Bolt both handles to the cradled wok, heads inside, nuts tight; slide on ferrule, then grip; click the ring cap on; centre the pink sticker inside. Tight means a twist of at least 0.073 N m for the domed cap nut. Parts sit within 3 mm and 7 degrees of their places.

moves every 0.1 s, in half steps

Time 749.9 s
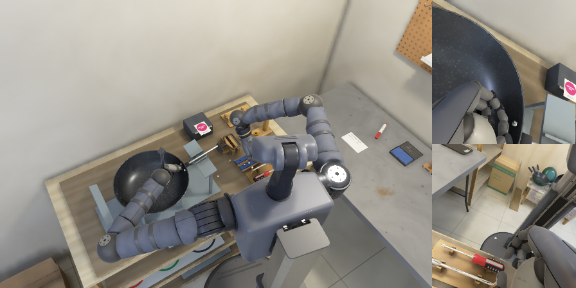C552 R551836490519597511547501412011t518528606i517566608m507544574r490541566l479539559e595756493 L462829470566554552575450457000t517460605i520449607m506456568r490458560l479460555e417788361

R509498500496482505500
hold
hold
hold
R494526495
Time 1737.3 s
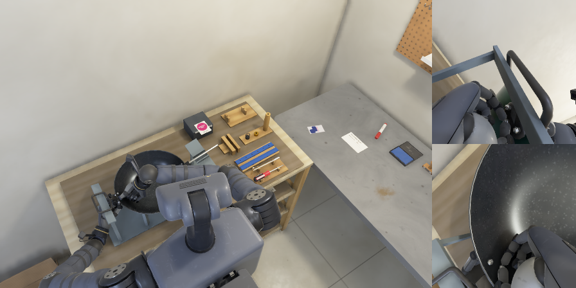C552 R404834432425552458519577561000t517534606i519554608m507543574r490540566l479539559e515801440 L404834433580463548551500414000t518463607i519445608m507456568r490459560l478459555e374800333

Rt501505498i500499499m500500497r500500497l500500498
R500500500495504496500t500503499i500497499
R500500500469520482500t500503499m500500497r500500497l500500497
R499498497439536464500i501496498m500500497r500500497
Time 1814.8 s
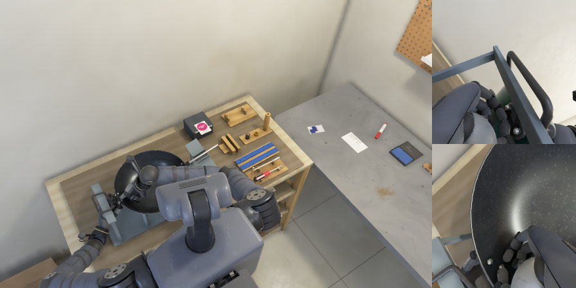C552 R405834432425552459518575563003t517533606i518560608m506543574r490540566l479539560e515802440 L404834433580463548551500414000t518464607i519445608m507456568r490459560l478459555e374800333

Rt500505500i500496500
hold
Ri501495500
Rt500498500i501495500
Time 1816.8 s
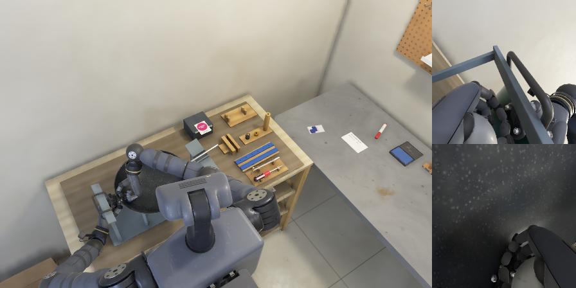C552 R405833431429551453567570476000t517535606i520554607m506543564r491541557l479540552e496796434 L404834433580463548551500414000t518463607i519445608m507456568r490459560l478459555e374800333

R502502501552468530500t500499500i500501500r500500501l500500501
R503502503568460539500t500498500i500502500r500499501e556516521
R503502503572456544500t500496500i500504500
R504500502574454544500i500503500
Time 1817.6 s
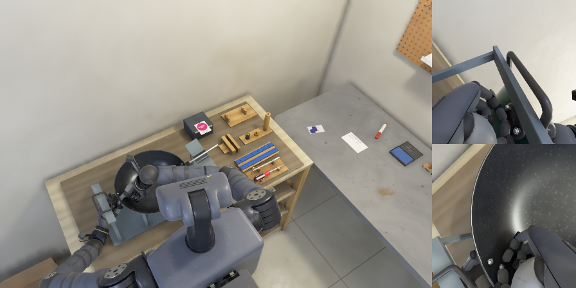C552 R405834432426552458517576563003t517533606i519559607m506543571r491540562l478540556e515802439 L404834433580463548551500414000t518464607i519445608m507456568r490459560l478459555e374800333

Ri499501501r499500502l500500502
Rt500501501
Ri499502501r500500502l500500502
Rr500500502
hold
Rl501499501
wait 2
Rt501499500
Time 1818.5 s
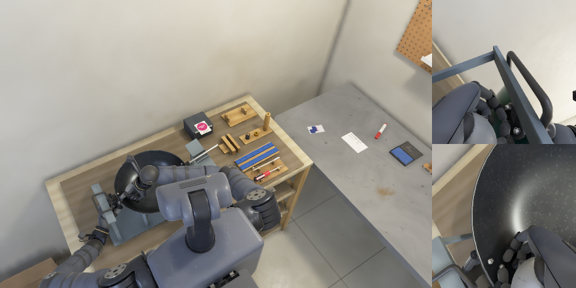C552 R405834432425552458517575564003t517534606i518560608m506543573r490540565l479539559e516802440 L404834433580463548551500414000t518464607i519445608m507456568r490459560l478459555e374800333

hold
Ri500502501
Rt500499500
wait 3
Rt499500501
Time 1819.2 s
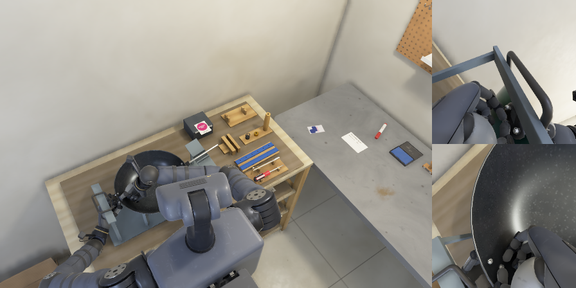C552 R405834432425552458517575564003t518533606i518560607m506543573r490540565l479539559e516802440 L404834433580463548551500414000t518464607i519445608m507456568r490459560l478459555e374800333

hold
hold
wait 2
Ri499502502
hold
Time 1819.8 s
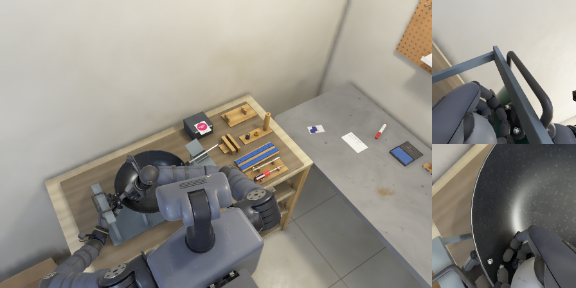C552 R405834432425552458517575564003t517533606i518561608m506543573r490540565l479539559e516802440 L404834433580463548551500414000t518464607i519445608m507456568r490459560l478459555e374800333

hold
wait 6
Rt500499500
hold
hold
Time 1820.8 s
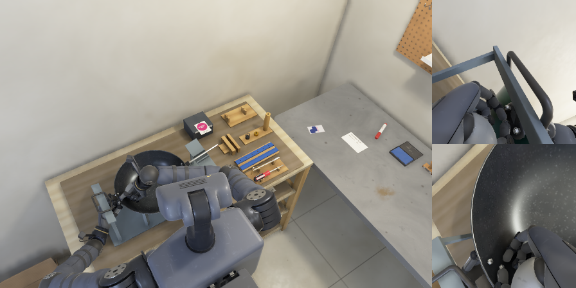C552 R405834432425552458517575564004t517533607i518560608m506543573r490540565l479539559e516802440 L404834433580463548551500414000t518464607i519445608m507456568r490459560l478459555e374800333

hold
Rt500501500
hold
Ri500502501
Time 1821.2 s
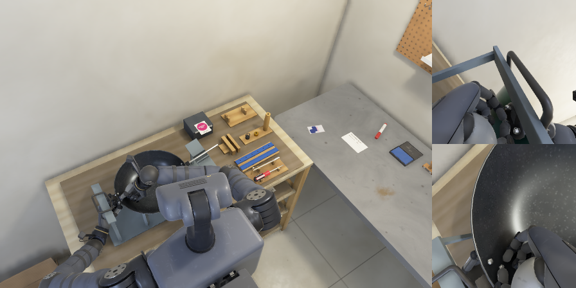C552 R405834432425552458517575564003t517533607i518560608m506543573r490540565l479539559e516802440 L404834433580463548551500414000t518464607i519445608m507456568r490459560l478459555e374800333

hold
hold
hold
R500500500502498501500t500499500 L500500500t500498499
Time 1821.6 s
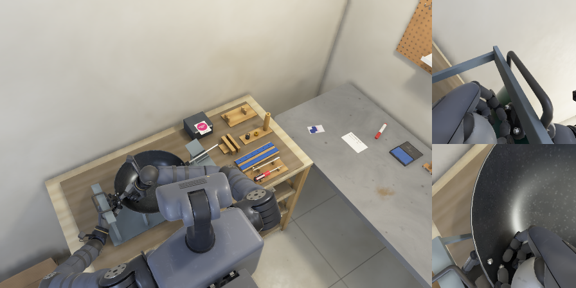C552 R405834432425552458517575564003t517534606i518561608m506543573r490540565l479539559e516802440 L404834433580463548551500414000t518464607i519445608m507456568r490459560l478459555e374800333

R502500501505496502500 L498502499t500499500i500501500
R504500502512494508500 L494506495t500501500i500499500
R505498502517490512500 L487508490t500502500i500498500
R506496505520488514500i500499499 L480512486497502503500t500504500i500496500
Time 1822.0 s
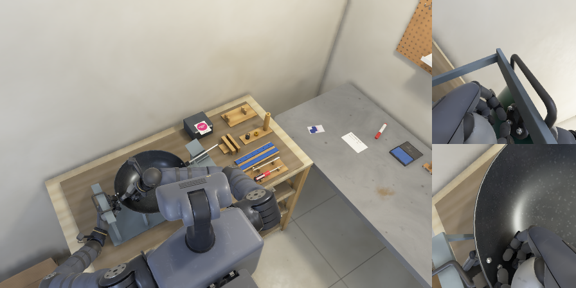C552 R405833432425551459508569572005t517533606i518562609m506543573r490540565l479539559e518802440 L402835431580463548551500414000t518465607i519444608m507456568r490459560l478459555e374800333

R506494505521488512500m500500501 L475514487491504505500i499494500m500500503r500500502l500500502
R510492507514492508500r500500501 L473512488481510507500m500500504r500500503l501502503
R516488509506496505500t500501500i500499500 L471510487472512509500m500500505r500499503
R521472512l500500501 L472508485468514512500r500500502l501501503
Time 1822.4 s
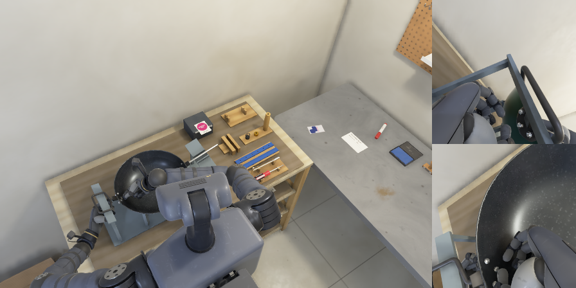C552 R408831434424551460500562578004t517533606i518561608m506543574r490540566l479539559e523802441 L396838428585476547545488412005t518467607i518439608m507456573r490459564l479461558e370795330

R526460516 L473508486467514514500r500500502
R528448517e521472522 L468506483470512517500
R532442517 L460504477473508521500r500500501l500500501
R543436517 L448500470475504526500r500501501
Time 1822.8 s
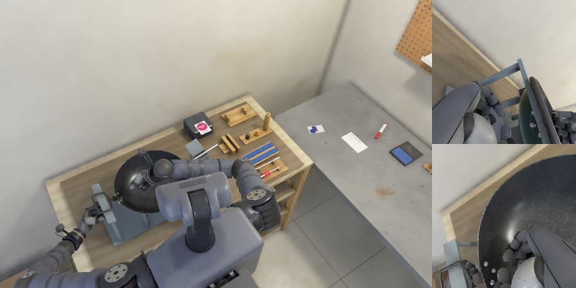C552 R415820438424551460500563578003t517533606i518561608m506543574r490540566l479539560e529797445 L389840424590497543541475412005t518468607i518438608m507456574r490459565l479461559e364783328

R552430517 L439498464478502530500
R558424517 L431490458481500533500
R557426519e544456524 L428484456482498531500
R548440515e537462519 L434478466481490522500
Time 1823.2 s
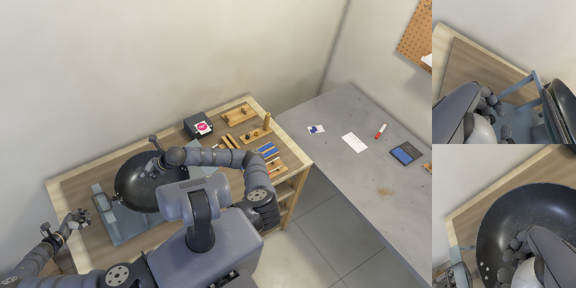C552 R427804442424551460501562578003t517533606i518561608m506543574r490540566l479539560e538790450 L373839415587524543549472417005t518468607i518438608m507456574r490460566l479461560e359770319

R533456510 L446474484482480510500
R517478506 L455464526486460498500
R505494502 L458456569487442490500
L454450598484436493500
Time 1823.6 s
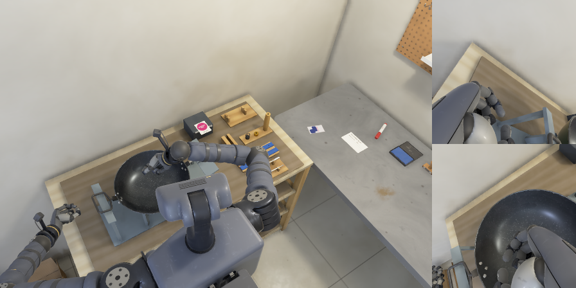C552 R430800443424551460500562578003t517533606i518561608m506543574r490540566l479539560e542787452 L362831424569529566572462442005t518468607i518438608m507456574r490460566l479461560e358764313

L449452609476438500500
L461452612463444505500e499478576
L484450604452454505500
L519444583438470505500
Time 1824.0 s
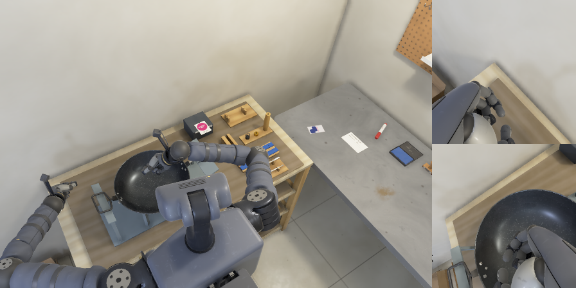C552 R430800443424551460500563578003t517533606i518561608m506543574r490540566l479539560e542787452 L354821447541552575587453485005t518468607i518438608m507456574r490460566l479461560e358758329

L552438561430486504500
L581428534427502502500
L598422511430514499500
L589430498444518499500
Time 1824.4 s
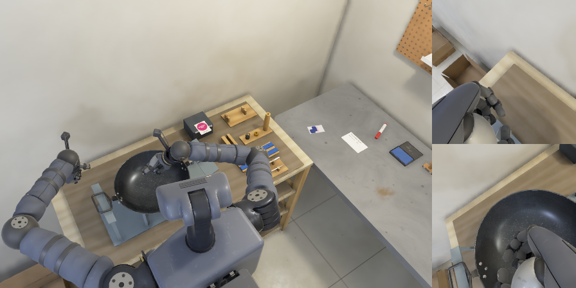C552 R430800443424551460500563578003t517533606i518561608m506543574r490540566l479539560e542787451 L371807451541582539588453507005t518468607i518438608m507456574r490460566l479461560e365741353

L566446495460516497500
L537472497477510498500
L513492499
hold
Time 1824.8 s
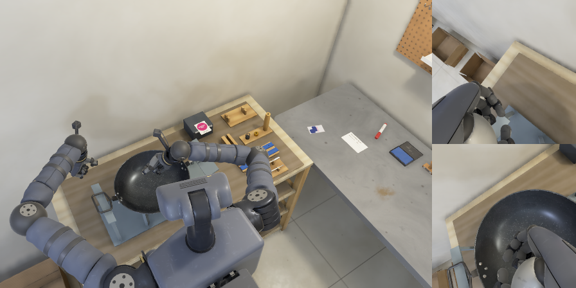C552 R430800443424551460500563578003t517533606i518561608m506543574r490540566l479539560e542787451 L378802450543587525588454509005t518468607i518438608m507456574r490460566l479461560e370736361

hold
hold
B500500496
B500500488
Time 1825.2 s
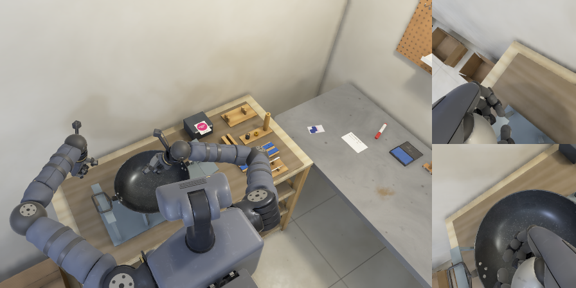C552 R431800443424551460501563578003t517533606i518561608m506543574r490540566l479539560e542787451 L379802451544587524588453508005t518468607i518438608m507456574r490460566l479461560e370736361

B500500478
B500500469
R504500502 L504498502 B500500460
L504498502 B500500453
